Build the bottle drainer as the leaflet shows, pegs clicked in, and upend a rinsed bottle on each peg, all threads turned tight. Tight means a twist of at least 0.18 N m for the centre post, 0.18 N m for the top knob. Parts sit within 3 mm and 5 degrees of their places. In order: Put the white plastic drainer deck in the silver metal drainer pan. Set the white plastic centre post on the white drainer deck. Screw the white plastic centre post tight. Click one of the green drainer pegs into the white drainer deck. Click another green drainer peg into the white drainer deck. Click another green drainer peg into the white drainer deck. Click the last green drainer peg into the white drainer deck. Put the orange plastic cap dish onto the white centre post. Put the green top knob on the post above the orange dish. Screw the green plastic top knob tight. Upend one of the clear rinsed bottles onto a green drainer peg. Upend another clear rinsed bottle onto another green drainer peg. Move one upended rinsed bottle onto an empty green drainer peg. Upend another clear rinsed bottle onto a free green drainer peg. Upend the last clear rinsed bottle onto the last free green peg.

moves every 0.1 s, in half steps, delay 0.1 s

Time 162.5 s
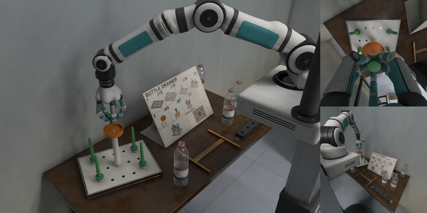C533 R443674504500600501585500447030t500478647i521493647m514519647r486519647l478493646e537569498

Rt500512494i484506491m490487491r511488492l513504493
hold
hold
R504504500504500502500
R504512498508500501500
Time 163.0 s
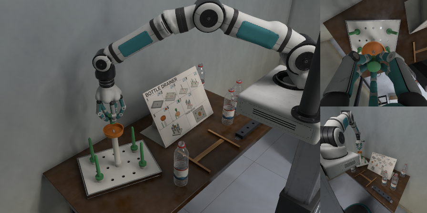C533 R443675504500600501585500447030t500478646i521493647m513519646r486519647l478493646e537569498

R504526498508500499500
R504534500506500499500
R504530500
R504518500
R502510500
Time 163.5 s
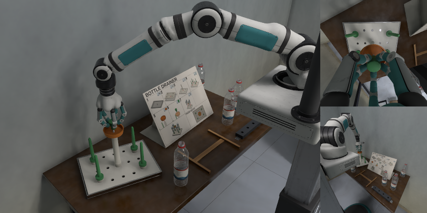C533 R443682504501600506585503447030t500478646i521493647m513519646r486519647l478493646e535573496

R504508500t501511494m491486492
R504510500
R506512499
hold
Rr510489493l512505494
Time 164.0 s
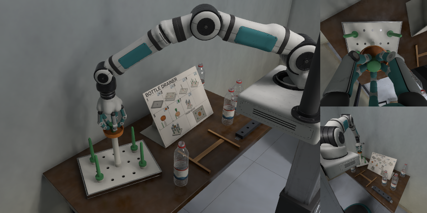C533 R443685504500600506585503447030t500478646i521493647m514519646r486519646l479493645e534575496

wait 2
Rt500506497i491503496m495493496r505494497l506502497
Rt500499500i499500500m500499500r500499500l501500500
Ri501500500m500501500r500501500l499500500
R504500502m501501500r500501500
Rt500500499i501500500r500501500l499500500
Rt500499500i501500500m501501500r500501500
Rt500495500i505499500m503504500r497504500l496499500
Rt500490500i509498499m505507500r495508499l491497500
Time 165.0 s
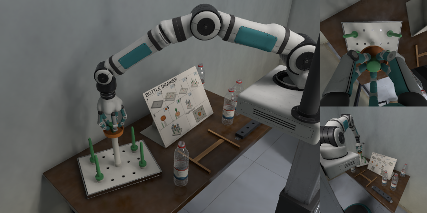C533 R444686504500600506585503447034t500475646i523492647m515520647r485521647l476492646e534575496

Rt500492500m504506500r495507500l489497500
Rt500496500i505498500r497504500l494498501
Ri502499500r499501500l499500500
Rl502501500
R502496500498500500500
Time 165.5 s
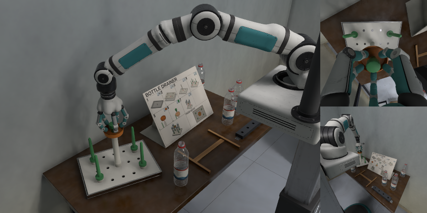C533 R444686504500600506585503447050t500467647i531490647m520527647r480527646l467489646e534575496

R502496500494500501500
R504496502494500501500
R504496504494500501500
R504496502494500501500
hold
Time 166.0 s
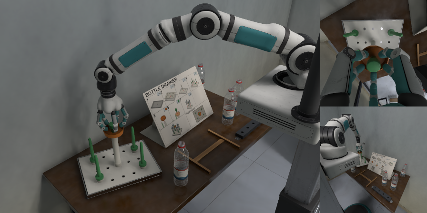C533 R443685504500600501585501447050t500467647i532490646m520527647r480527646l469490646e534575497

hold
Rt500502500i499501500m499498500r500499500l501500500
Rt500505500i496502500m497496500r502497500l504501500
Rm497496500
Rt500505500i495501500m497496500r503497500l504501500
Rt500505500i495501500m497496500r503497500l504501500
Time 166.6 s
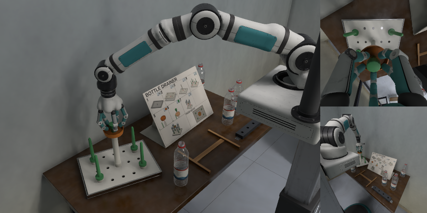C533 R443685504500600500585500447043t500471647i528491646m517523647r482525646l472491646e534575498

Rt500505500i495501500m497496500r503497500l504501500
Rt500505500i495501500m497496500r502496500l504502500
Rt500505500i495502500m497496500r502496500l504502500
Rt500500499i495502500m499499500r502496500l504502500
Rt500499499i498501500r500501500l499500500
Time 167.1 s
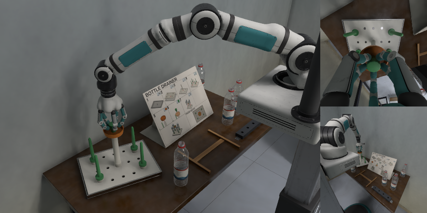C533 R443685504500600500585500447033t500477647i522493647m514520648r485521647l476492647e534575498

Rt500506497i495502497m495493496r503495497l506502497
Rt500510496i489504493m492489493r507491494l511504494
Ri489504494m492489494r507491495
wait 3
Rm492489494l511503495
Rt500509496r507491495
Ri489504495
hold
Rt500510496m491488493r507490495l512504494
Ri488504494
R504498498500506500500l513504494
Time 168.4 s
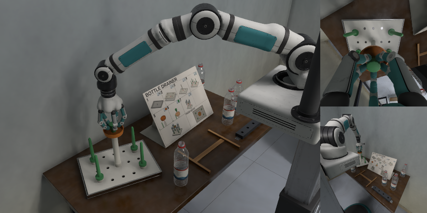C533 R443686504500600501585500447030t500478646i521493646m514519647r486520646l477493646e534575498

R504498498500544500500t500511495r508490494
R504498500500584500500i487505493m490487492r508489494
R504498500500602500500t500512494i486505492m489486491r508488493l514504493
R504498500500606500500
R504498500500606500500
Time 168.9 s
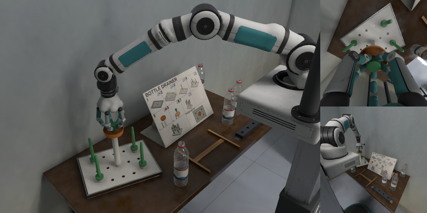C533 R444686504500600501537500407030t500478646i521493646m514519647r486520646l478493646e534576498

R502498500500606500500
R502498500500604500500
R502498500500604502500
R502498500500606502500
R502498500500606500500
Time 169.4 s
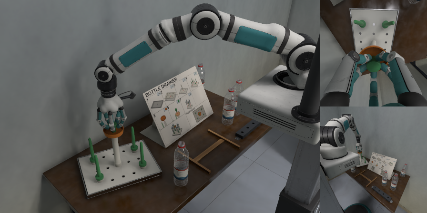C533 R444686504500600500442500419030t500478646i521493646m514519647r486520646l478493646e534576498

R502498500500604500500
R502498502500604500500
R502498502500606500500
R502498502500606502500i487505493m490487492
R502498502500604502500
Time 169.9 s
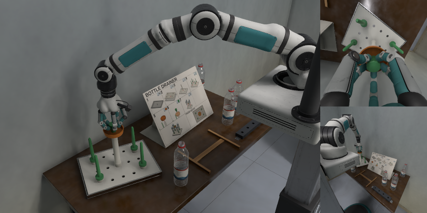C533 R444686504500600500401500516030t500478646i521493646m514518647r486520646l478493646e534575498

R502498502500604500500
R502498502500606500500
R502498502502606500500
R504498504502604500500
R504498504500604500500
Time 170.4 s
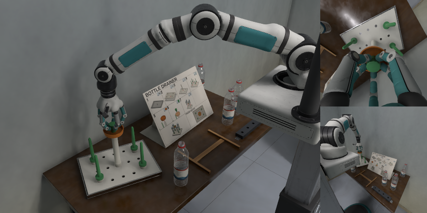C533 R443686504500600500460500592030t500478646i521493646m514519647r486520646l478493646e534576498

R504498504500604500500
R504498504500604500500
R506498501502606500500
R506498501502606500500
R506498501500604500500
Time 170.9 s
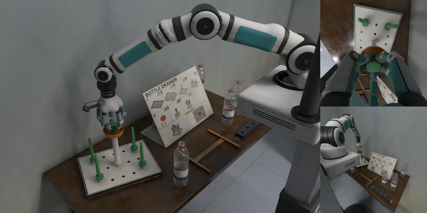C533 R443686504500600500547500588030t500478646i521493646m514519647r486520646l478493646e534576498

R506498501500604500500
R506498501502606500500
R506498501502598500500
R506498499500560500500
Rt500513494i488505494r508489494
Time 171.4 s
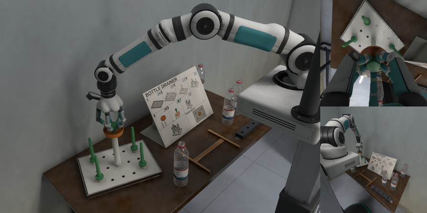C533 R443686504500600500599500515030t500478646i521493646m514519647r486520646l478493646e534575498

R506498499500504500500
hold
hold
R506496499500496500500t500510495i491504495m492490494r506492495l510503495
R506496499500494500500t500503499i497501499m497496499r502497499l504501499
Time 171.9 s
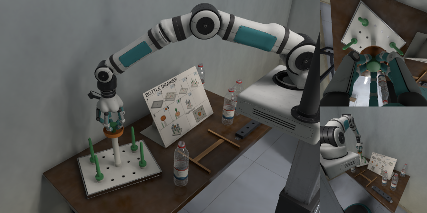C533 R443686504499600500599500510030t500478646i521493646m514519647r486520646l478493646e534575498

R506496499500494498500t500499500i501500500m501500500r500501500l499500500
R506496499500494498500m501500500
R504496500500494500500t500500499m501501499r500501499
R504498500500488500500t500500499i500500499l499500499
R504498500500452500500t500498500i502499500m501502500r498502500l497499500
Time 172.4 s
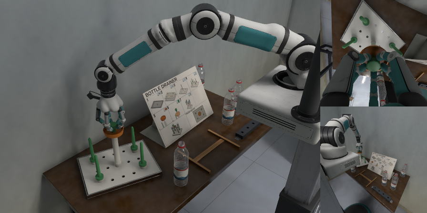C533 R443686504500600500599500515034t500476647i523493647m515520647r485521646l476492646e534575498

R504496500500416500500t500494500i506498500m503504500r496504501l494498500
R504496500498402500500t500493500i507497500r496504501
R504498502498398500500t500496500i504498500r498503501l498499501
R504498502500398500500i501499500r500501500
R504498500500398502500r501500500l501500500
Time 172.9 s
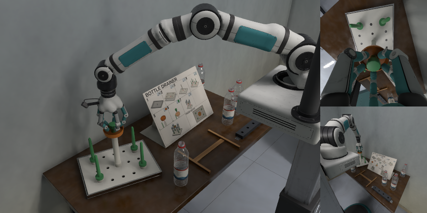C533 R444686504500600500556500583044t500469647i529490647m518524647r482525647l471490647e534575498

R504496500500398502500
R504496502500398500500
R502498500500398500500
R502498500498398500500
R504496500500398500500
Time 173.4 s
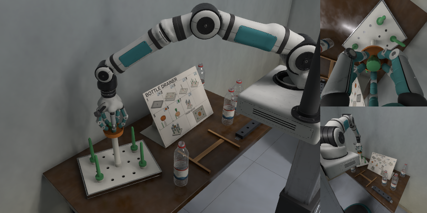C533 R443686504500600500463500593044t500470647i528490647m518524647r483525646l472491646e534575498

R504496502500400500500
R504498500500400500500
R504498500500398500500
R504498500500398500500
R502496500500398500500
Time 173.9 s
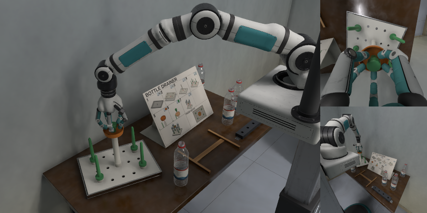C533 R444686504500600500402500522044t500470647i528490647m518524647r483525646l472491646e534575498

R504498500500398500500
R504498500500398500500
R504496500500398500500
R504496502500398500500
R504498502500398500500
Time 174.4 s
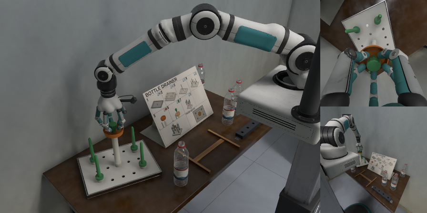C533 R443685504500600500427500431044t500470647i528490647m518524647r483525646l472491646e534575498

R504498500500398500500
R504498500500398500500
R504496500500400500500
R504496500500400500500
R504498500498398500500t500502500i499501500m498498500r500499500l501501500
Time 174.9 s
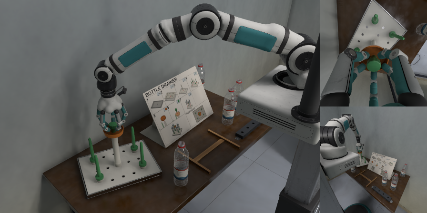C533 R443685504500600500516500401044t500470647i528490647m518524647r483525646l472491646e534576498

R504498500498398500500t500505500i496502500m497496500r502496500l504502500
R504498502500398500500t500505500m497496500
R504496500500398502500t500505500i495502500m497496500r503496500l504501500
R504496500500406502500t500505500i495501500m497496500r503496500l504501500
R504496500500442500500t500505500i495501500m497496500r503496500l504501500
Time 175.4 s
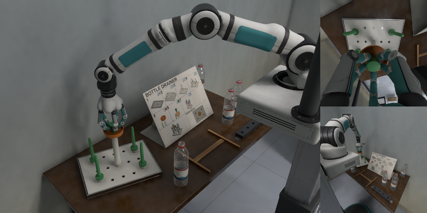C533 R444686504500600500590500457034t500475647i524492647m515520647r485521646l476492646e534575498

R502498500500480500500t500500499i495501500m499499500r501498500l500501500
Rt500504498i496501498m497496497r502497498l504502498
R504498500500508500500t500508496i491503495m493490494r506492495l510503495
R504498500500544500500t500512495i486504492m490486491r509487492l515505492
R504498500500582500500i485505492r509487492l515505492
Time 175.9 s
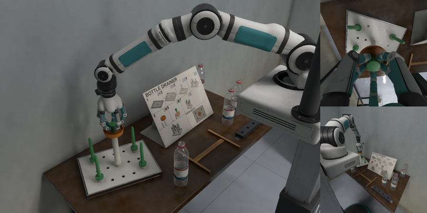C533 R443686504500600500594500467030t500477646i522493647m514519647r486519646l477493646e534575498

R504498500500600500500t500511495l514504493
R504498500500602500500
R504496500500602500500l514503493
R504496500500604500500
R502498500500604500500
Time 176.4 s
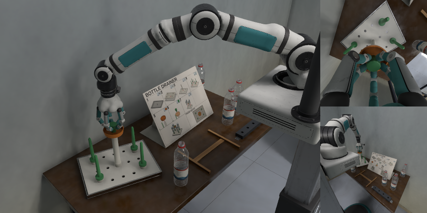C533 R444686504501600500528500404029t500477646i521493646m514518646r487519646l478493646e534576498

R502498500500602500500
R504496502500602500500
R504498502500602500500
R502498500502604500500
R502496500502604500500
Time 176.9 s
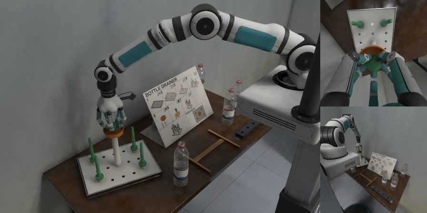C533 R444686504501600500436500423029t500477646i521493646m514518646r487519646l478493646e534576498

R504496502500602500500
R504498502500602502500i486506492m489487492r507487493
R504498502500602502500
R504496502500602500500
R504496502500604500500
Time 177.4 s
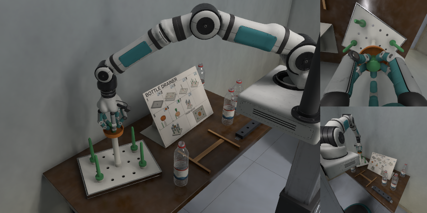C533 R444686504500600500401500511029t500477646i521493646m513518646r486519646l478493646e534575498

R504498502500604500500
R504498502500602500500
R504496502500602500500
R504496502502602500500
R504498502502604500500
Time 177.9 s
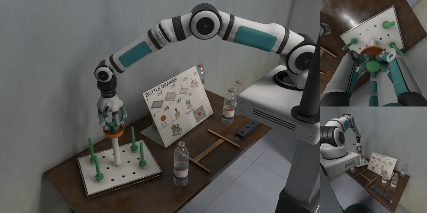C533 R443686504500600500463500593029t500477646i521493646m513518646r486519646l478493646e534575498

R504498502500604500500
R504496502500602500500
R504496502500602500500
R504498500500602500500
R504498500502602500500
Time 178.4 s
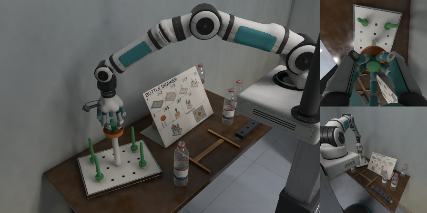C533 R443686504500600500548500588029t500477647i521493646m513518646r486518646l478492646e534575498

R504496500502604500500
R504496500500604500500
R504498500500596500500
R504498500500558500500
R504496500500520500500
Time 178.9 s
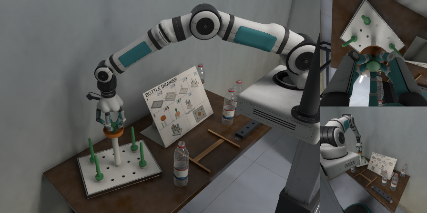C533 R443686504500600500599500515029t500477646i521493646m513518646r486519646l478492646e534576498

Rm491487492r509488493
hold
Rt500508496i490504495m493490495r507491495l511502495
R504496500500498500500t500503499i496501499m497497499r502497499l504501499
R504498500500496500500t500499500i501500500m500501500r499500500l499500500
R504498500500494500500
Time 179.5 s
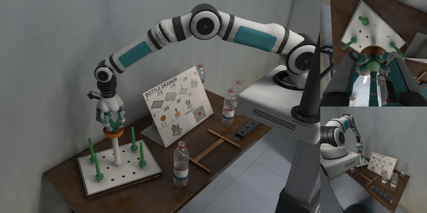C533 R443686504500600500599500512031t500477647i522493647m513519647r485519647l477492646e534576498

Rm501500499r500500499l499500499
R504498500500496500500t500499499i500499499m501500499r500501499
R504498500500488502500t500497500i502499500m502502500r499503500l497499500
R504498500500452502500t500494500i506498500m504505500r497505500l495499500
R504496500500416500500i506497500
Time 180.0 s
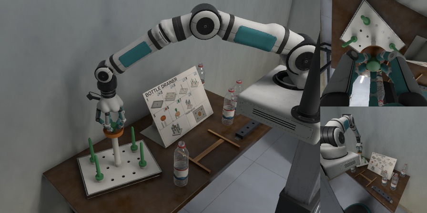C533 R444686504500600500597500523036t500474646i524493646m515521647r484521646l475491646e534575498

R502496500500400500500t500497500i504498500m502503500r499502500
R502498502500396500500l499500500
R504498502500396500500
R504496502500396500500m500499500
R504496500498396500500
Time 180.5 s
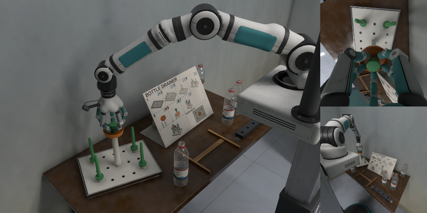C533 R443686504500600500537500593044t500470647i529491646m517525647r482524646l471491646e534576498

R504498500498396500500
R504498500500398500500
R504498500500398500500
R504496500500396500500
R504496502500396500500
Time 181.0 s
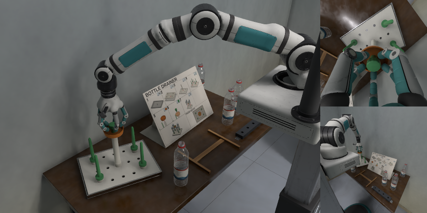C533 R444686504500600500443500582043t500470647i529491646m517524647r482524646l471491646e534576498

R504496500498396500500
R502498500498396500500
R502498502500396500500
R504498500500396500500
R504498500500398500500
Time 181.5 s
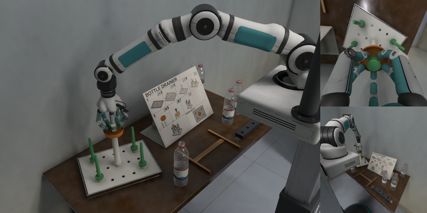C533 R443686504500600500400500496043t500470647i529491646m517524647r482524646l471491646e534576498

R504498500500398500500
R504496500500396500500
R504496500500396500500
R504498500498396500500
R504498500498396500500
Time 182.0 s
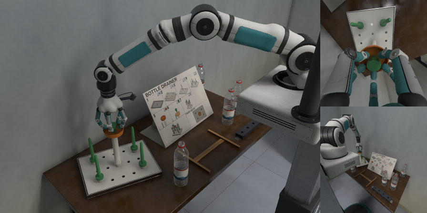C533 R443686504501600500448500414043t500470647i529491646m517524647r482524646l471491646e534576498

R504498502500396502500
R504496500500396502500
R504496500500398500500t500501500m499499500
R504496500500398500500t500505500i496501500m497496500r502497500l503501500
R504498500500396500500
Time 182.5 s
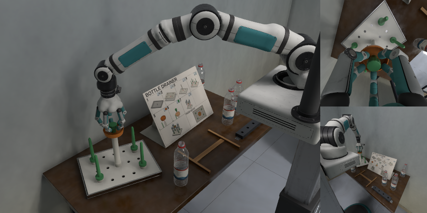C533 R443686504501600500543500410043t500470647i529491646m517524647r483524646l471491646e534576498

R504498500500396500500t500505500m497496500r502497500l504501500
R504498502500396500500t500505500i496502500m497496500r503497500l504501500
R504498502498424500500t500505500i496502500m497496500r502497500
R504496500498466502500t500500499i496502500m500499499r502497500l504501500
Rt500499499i496501500m501500499r499500500l504501500
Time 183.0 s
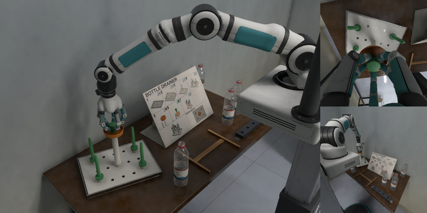C533 R443686504500600500596500472032t500476647i523493646m513520648r485520647l476492646e534576498

Rt500503499i499500500m499497499r501499500l501500500
R502498500500528500500t500508498i494502497m495492497r504495497l505502497
R502498500500570500500t500512496i488504494m491487494r508490494l511504494
R504498500500596500500t500511495i487505492m490487492r508488493l512504493
R504498500500602500500t500509496i489504494m491488493r506490495l510502495
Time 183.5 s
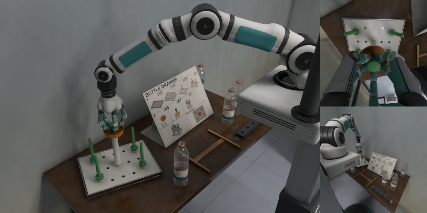C533 R443686504500600500581500442030t500477647i522493646m514519647r486519646l478493646e534575498

R504498500500604500500t500510495i488504494m491487492r507489494l511503495
R504498500500604500500t500511494i487504493m490486491r508488493l512503494
R502498500500602500500t500512494i486505493r509488493l513504494
R502496500500602500500
R502496500500602500500
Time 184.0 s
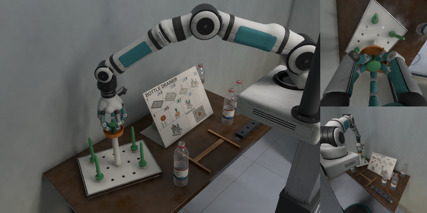C533 R444686504500600500496500400029t500477646i521493646m513518647r486519646l478493646e534576498

R502498500500604500500m489486491
R504498502500604500500
R504496502500602500500
R502496502500602500500
R502496502500602500500
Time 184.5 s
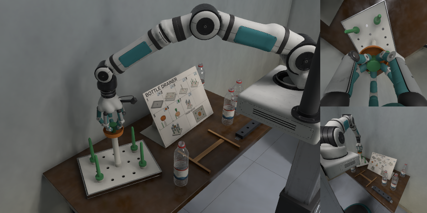C533 R444686504500600500415500448029t500477647i521493646m513518647r486519646l478493646e534576498

R504496502500604500500
R504498502500604500500
R504498502500602500500
R504496502500602500500
R504498502500602500500r508488493l513503494
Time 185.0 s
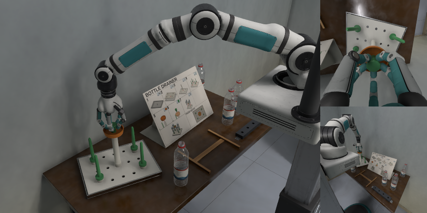C533 R443686504500600499409500542029t500477647i521493646m513518647r486519646l478493646e534576498

R504498502502604500500
R504496502502604500500
R504498502500602500500
R504498502500602500500
R504496502500602500500
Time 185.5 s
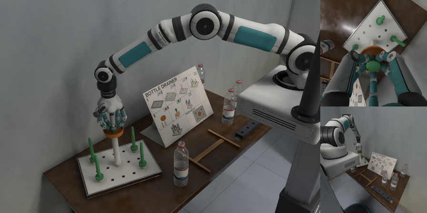C533 R443686504500600500484500599029t500477647i521493646m513518647r486518646l478492646e534576498

R504498502500602500500
R504498502500604500500
R504496500502604500500
R504498500502602500500t500513494i487505494m489485491
R504498500500602500500
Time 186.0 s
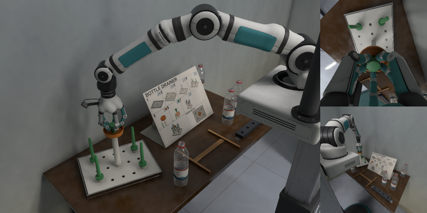C533 R443686504500600500574500568029t500477647i521493646m513519646r486518646l478492646e534576498

R504496500500602500500
R504498500500576500500
R504498500500534500500
hold
hold
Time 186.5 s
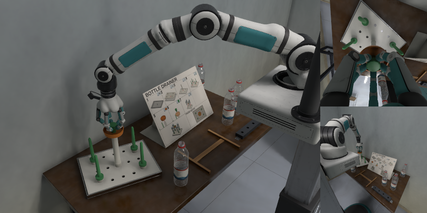C533 R443686504500600500599500510029t500478647i521494646m513519647r486519646l478492646e534576498

R504498500500498500500t500509496i491503496m493489494r506492496l509502496
R504498500500496500500t500503499i497501499m498497498r502498499l503501499
R504498500500494500500t500499500i501500500m500501500r500501500l499500500
hold
R504498500500496500500t500499500m501500500r500500499l499500500
